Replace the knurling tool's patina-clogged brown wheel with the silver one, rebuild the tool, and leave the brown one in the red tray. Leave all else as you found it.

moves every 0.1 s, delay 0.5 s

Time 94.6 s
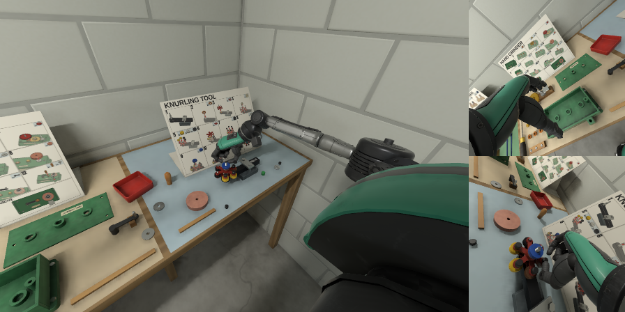C537 R495609383492600500400492496007t517531606i518563608m506543574r490540566l478539560e576557324 L387565267500600499561500421096t515512623i521394624m504394625r487393622l472396602e391561176 E462534

hold
hold
hold
R500500500500497500500t500500501
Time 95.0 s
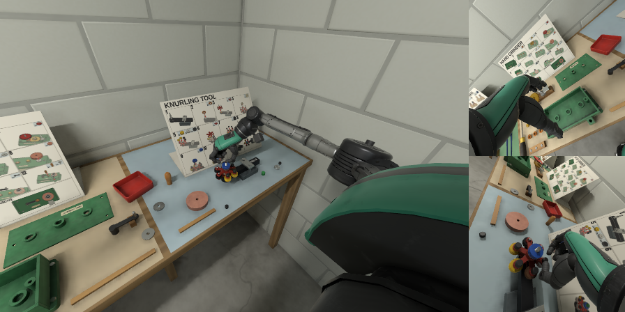C537 R493609383492600498402492480006t517531606i518563608m506543574r490540566l478539560e571559326 L387565267500600499561499421096t515512623i521394624m504394625r487393622l472396602e392561176 E462534

R501500500500495500500i501497500
R502501500500495500500i501495500
R503502501500496500500
Ri500495500
Ri500499500
Rt500503499i500498499m500500499r500500499l500500499
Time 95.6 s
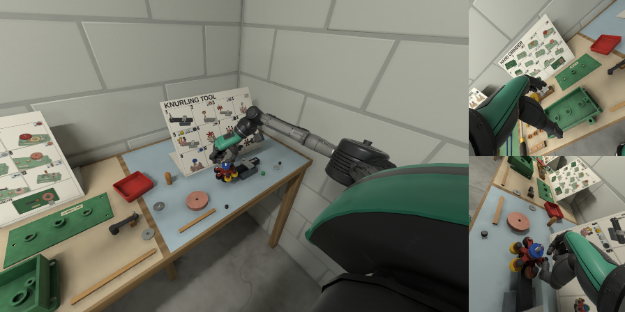C537 R493610383492600498403492476006t518532606i518562608m506543574r490540566l478539560e569559327 L387565267500600499561499421096t515512623i521394624m504394625r487393622l472396602e391561176 E462534

Rm500500497r500500497l501500497
Rt500504499i500497499
Rt500503499m500500497r500500497l501501497
R500501500m500500497r500500497
